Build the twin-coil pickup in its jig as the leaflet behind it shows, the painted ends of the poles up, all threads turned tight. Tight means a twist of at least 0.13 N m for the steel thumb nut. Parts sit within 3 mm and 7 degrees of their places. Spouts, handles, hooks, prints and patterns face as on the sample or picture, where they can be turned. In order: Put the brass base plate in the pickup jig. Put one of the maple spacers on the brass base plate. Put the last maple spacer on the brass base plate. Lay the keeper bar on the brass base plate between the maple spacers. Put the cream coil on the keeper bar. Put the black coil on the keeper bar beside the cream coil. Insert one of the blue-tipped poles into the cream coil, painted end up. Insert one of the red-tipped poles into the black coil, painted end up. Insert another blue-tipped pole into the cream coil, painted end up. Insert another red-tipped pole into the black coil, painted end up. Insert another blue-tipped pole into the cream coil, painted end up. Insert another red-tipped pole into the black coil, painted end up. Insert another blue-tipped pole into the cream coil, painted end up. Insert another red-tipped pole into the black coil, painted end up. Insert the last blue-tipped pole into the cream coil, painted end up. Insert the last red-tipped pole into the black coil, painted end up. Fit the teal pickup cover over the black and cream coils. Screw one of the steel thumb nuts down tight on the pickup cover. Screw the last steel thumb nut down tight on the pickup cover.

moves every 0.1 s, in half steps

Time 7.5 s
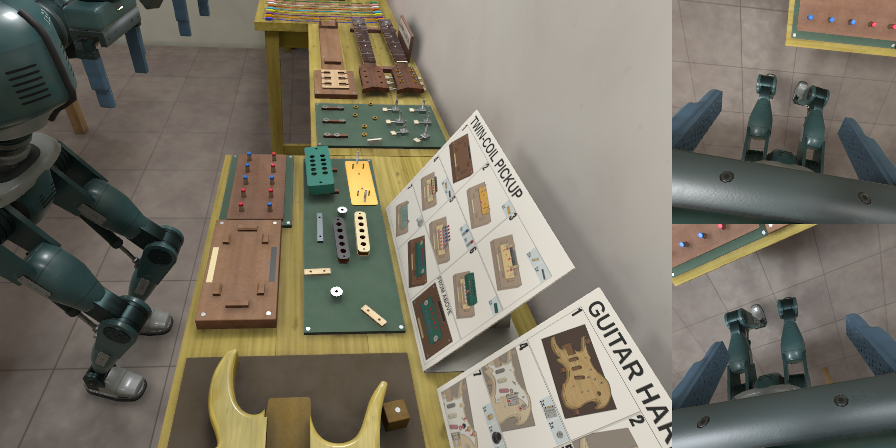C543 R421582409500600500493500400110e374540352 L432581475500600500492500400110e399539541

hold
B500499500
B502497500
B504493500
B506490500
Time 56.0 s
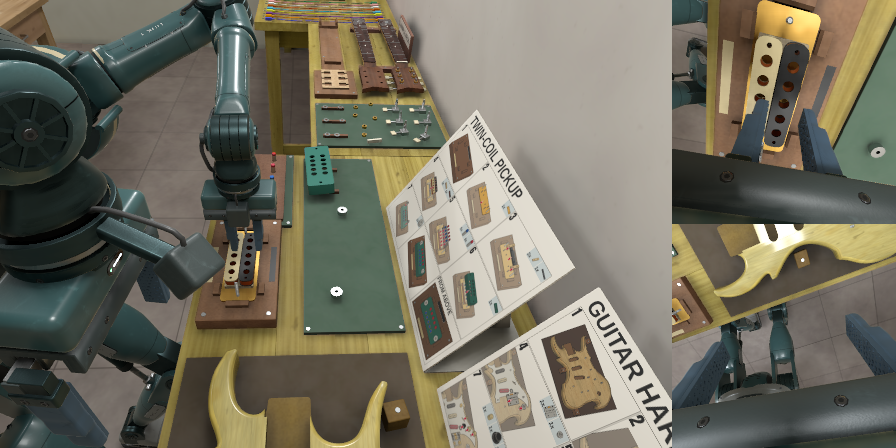C543 R462582293500600500493500400110e413546239 L467640379500600499600500505030e454565451

hold
L501500502501500502488
L501492517
L503486536
L507488567
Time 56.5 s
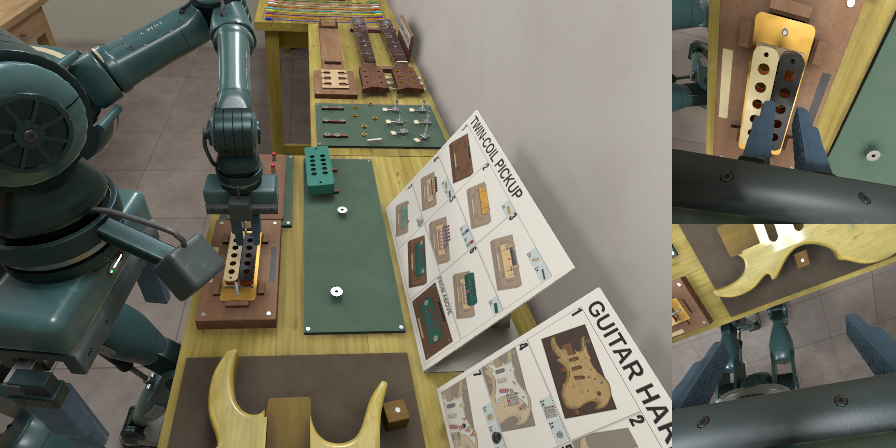C543 R462582293500600501493501400110e413546239 L467638382500600500600500505018e452565454

L510496594
L511500611e426524584
L509502610500502500500e422524575
L510510608
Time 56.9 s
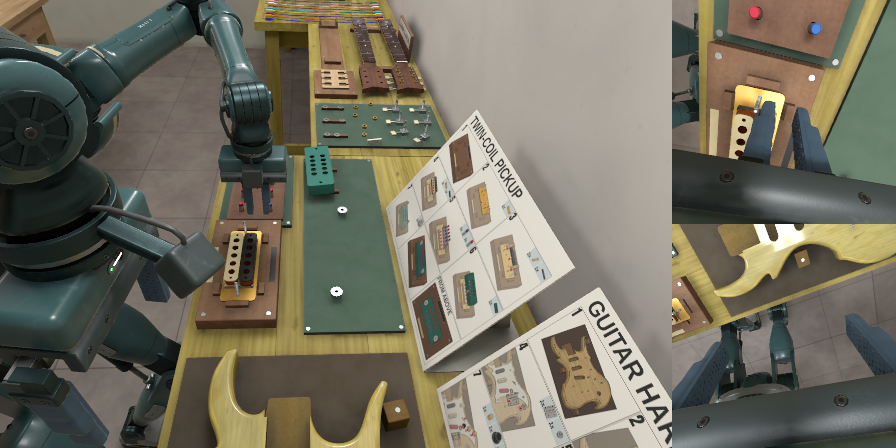C543 R462582294500600501493501400110e413545239 L470638400500600499600500505018e438570470

L510522599
L508534567
L504540533
L500528509
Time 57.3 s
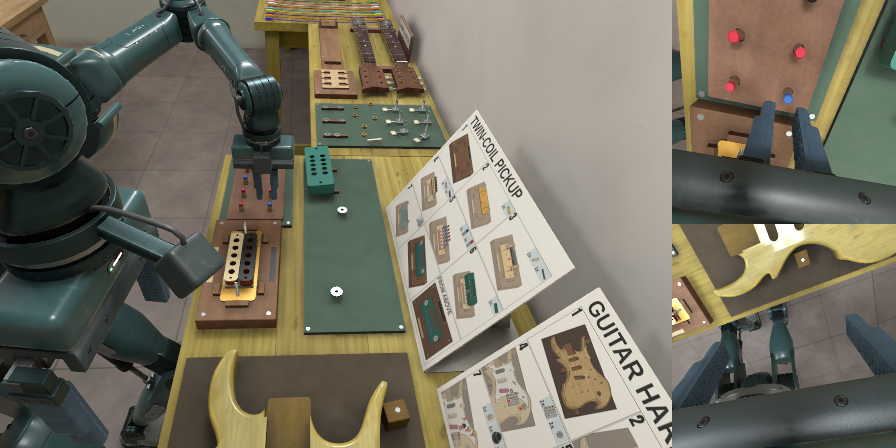C543 R462582294500600500493500400110e413546239 L471644418500600499600500504018e428577478

hold
hold
hold
L505506502
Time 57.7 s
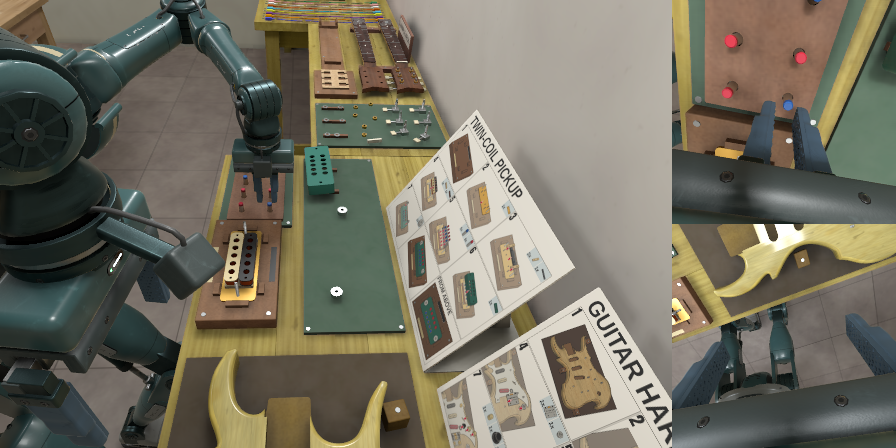C543 R462582293500600500493500400110e413546239 L471645418500600500600500505018e428577478

L506512504
L504514505
L503512501
L500512500
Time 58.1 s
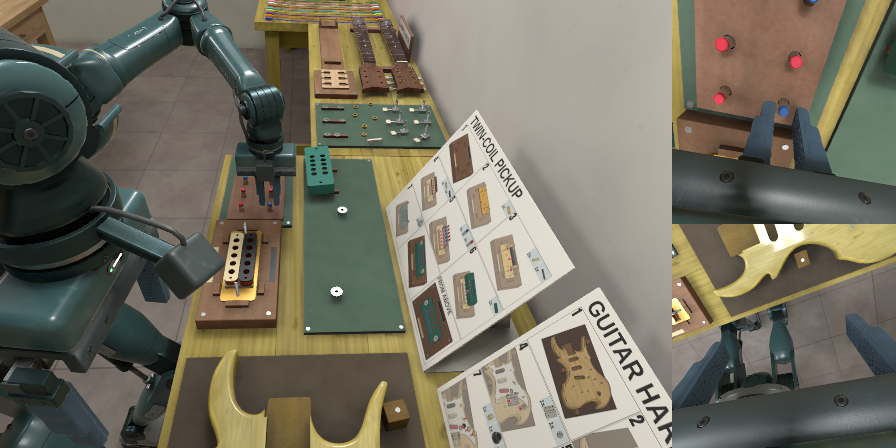C543 R462582293500600500493500400110e413546239 L472648418500600500600500505018e428578478

L500512500
L500508500
hold
hold
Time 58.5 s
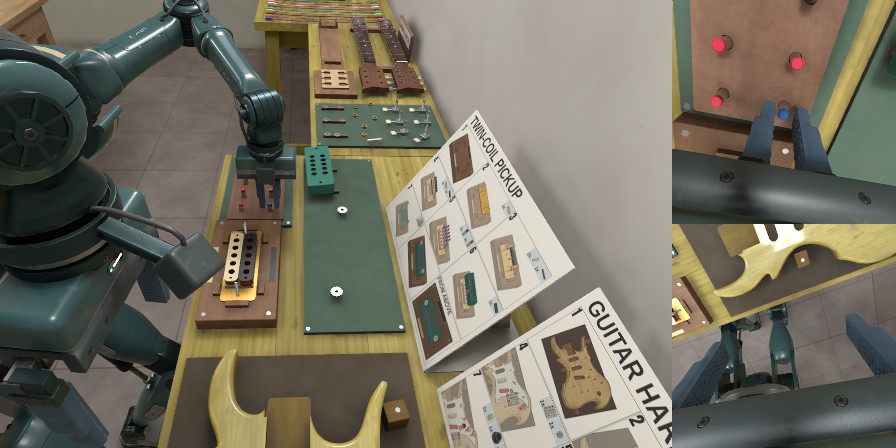C543 R462582293500600500493500400110e413546239 L472649418500600499600500505018e429578478

L500500500501500502482
hold
L500500500500500500500
hold
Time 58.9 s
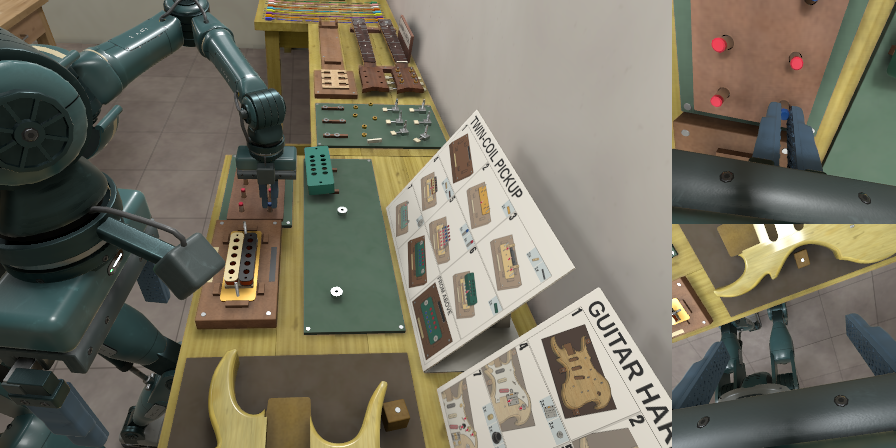C543 R462582293500600500493500400110e413546239 L472649418500600500600500505008e429578478

L500496500
L500478500
L498456495
L489434472
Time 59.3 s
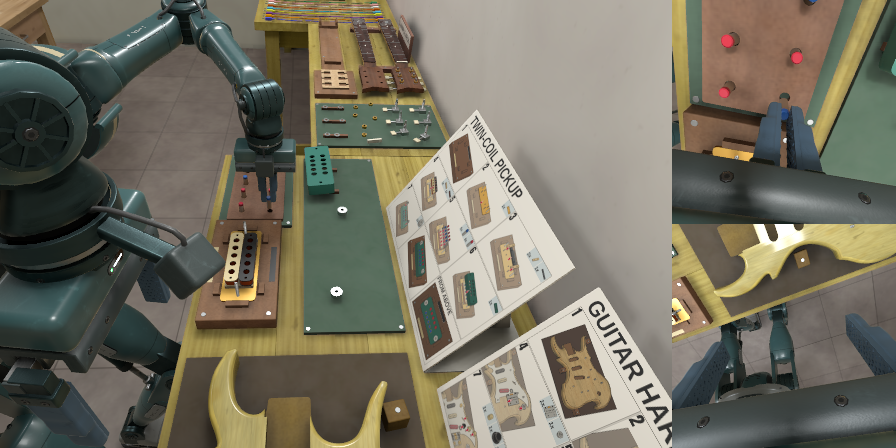C543 R462582293500600500493500400110e413546239 L472643418500600500600500505008e428577478

L482426447e521458479
L472444420e541450464
L465470404e555454451
L462492397e564460438
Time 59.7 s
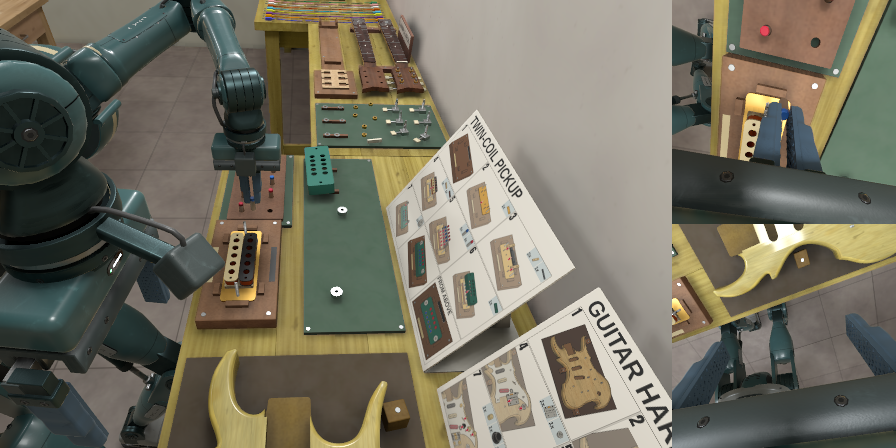C543 R462582293500600500493500400110e413545239 L466634401500600500600500505008e436569471

L463504400
L472516429
L483526457
L494522483
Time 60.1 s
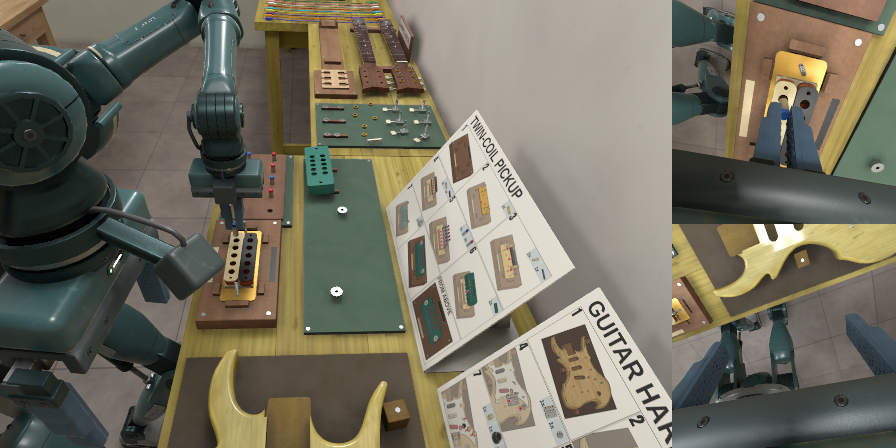C543 R462582293500600500493500400110e413546239 L460637388499600500600501505008e446564460

hold
hold
hold
hold
L500504500500498500500
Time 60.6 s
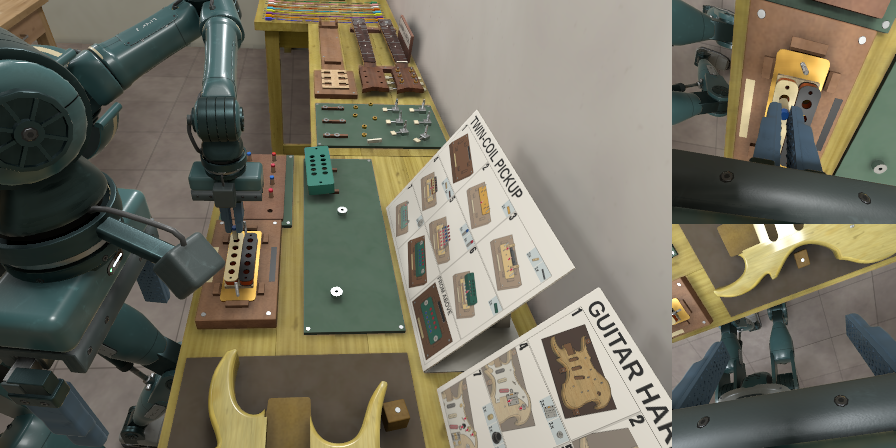C543 R462582293500600500493500400110e413546239 L460638387499600500600501505008e447565460

L500508500499496498500
L500510500
L501510502
L501518502
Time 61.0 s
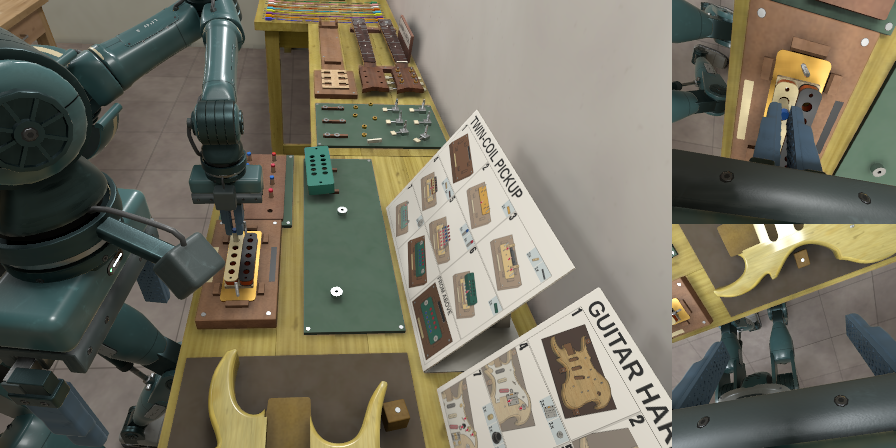C543 R462582293500600500493500400110e413546239 L460639387500600499600500506008e447566460

L500524500
L498518501
hold
hold
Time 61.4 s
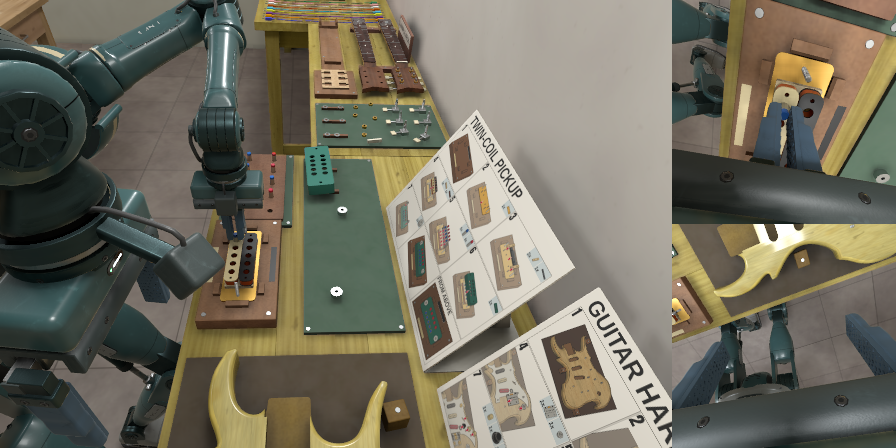C543 R462582293500600500493500400110e413546239 L460642388500600499600500506008e448567460

hold
L500516500
L500526500
L500524500
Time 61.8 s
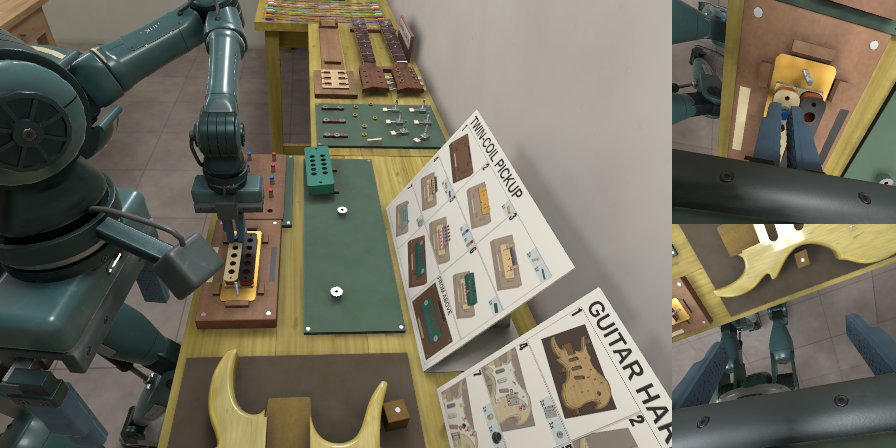C543 R462582293500600500493500400110e413546239 L460644388500600499600500506008e449568459

L500516500
L501514502501500502500
hold
L500508500
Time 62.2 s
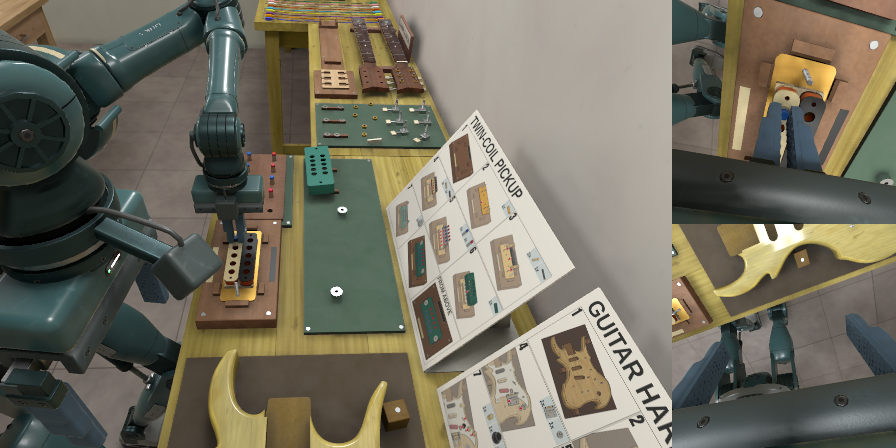C543 R462582293500600501493501400110e413546239 L460644388500600500600500506008e449568459

L500502500
hold
hold
hold
hold
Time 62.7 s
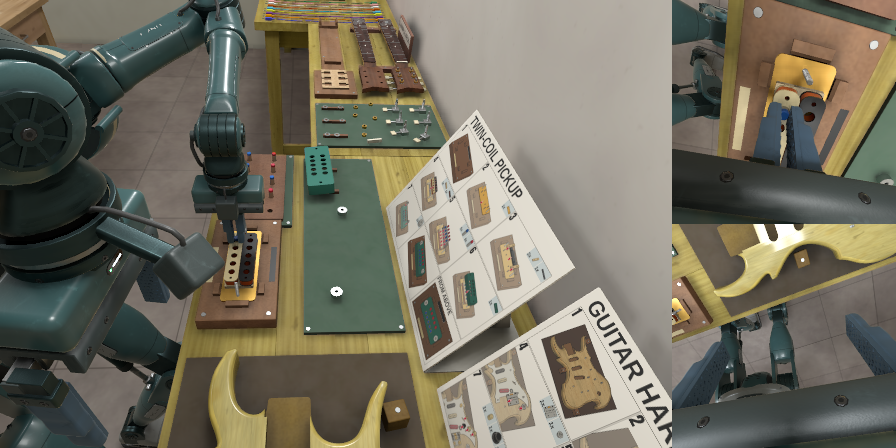C543 R462582293500600501493501400110e413546239 L460644388500600500600500506008e449568459

L500502500500500500510
Le499492498
hold
hold
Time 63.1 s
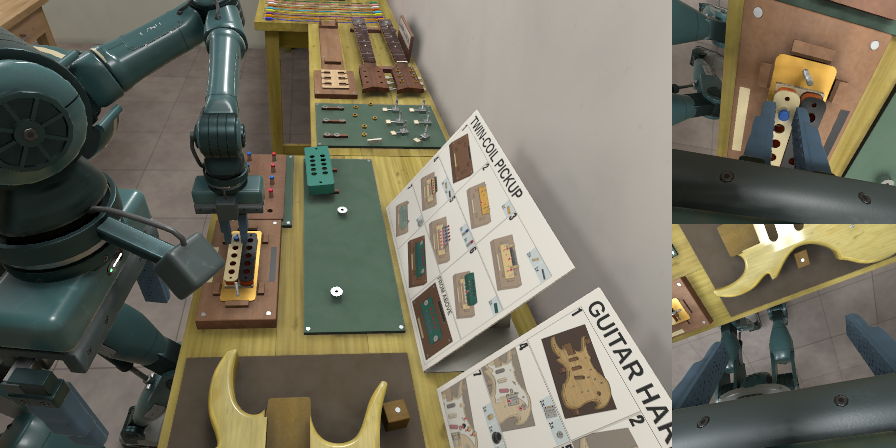C543 R462582293500600500493500400110e413546239 L460645388500600500600500506018e449567459

L500496500
L501482502
L500468509
L495472537
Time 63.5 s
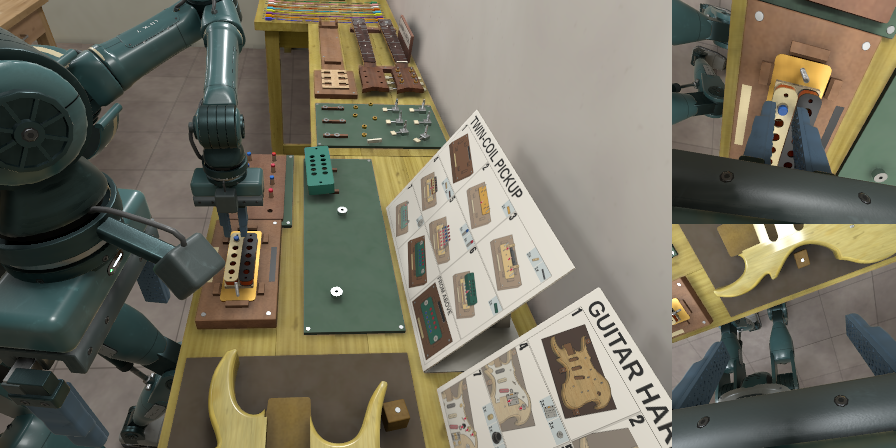C543 R462582293500600501493501400110e413546239 L460640389500600500600500506018e447566460

L491484572
L488494594
L488500598500502500500
L490508593
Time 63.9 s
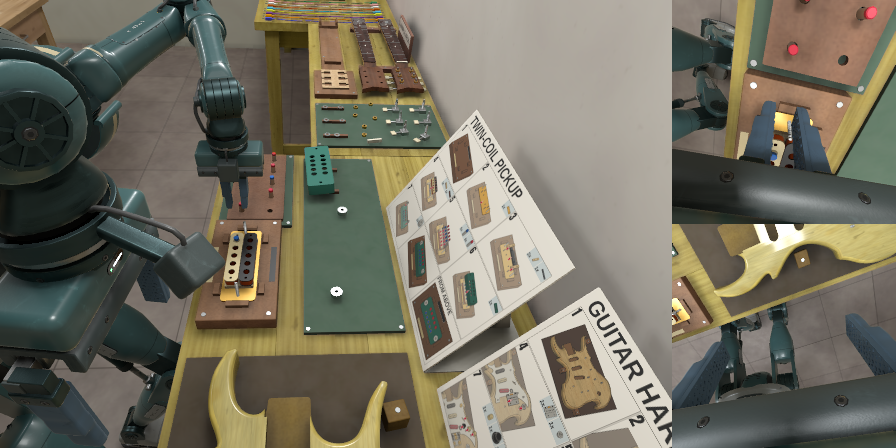C543 R462582293500600501493501400110e413546239 L458639408501600499600500506018e432572475

L490518584501502502500
L494528558
L497532528e480514509
L501522506
